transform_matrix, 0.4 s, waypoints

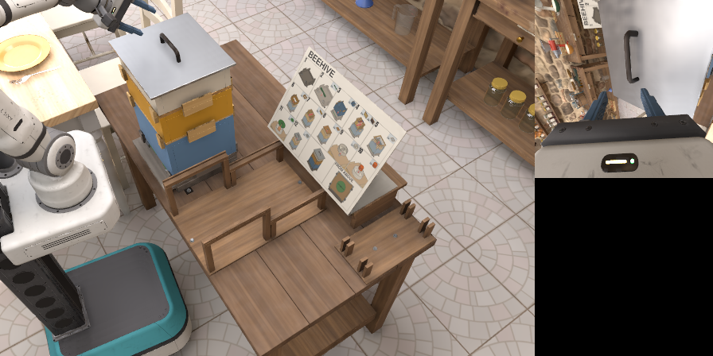R 403 199 512, 72 12 -69, -68 -9 -73, 60. Base. Camera 226 -966 1288, 25 56 -79, 91 -42 0
matrix: 0.148 -0.681 0.717 0.403 -0.989 -0.091 0.117 0.199 -0.015 -0.726 -0.687 0.512; gripper: 0.060
base: 0.000 0.000 0.000

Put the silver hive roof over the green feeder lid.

matrix: 0.149 -0.682 0.717 0.399 -0.989 -0.091 0.119 0.216 -0.016 -0.726 -0.687 0.521
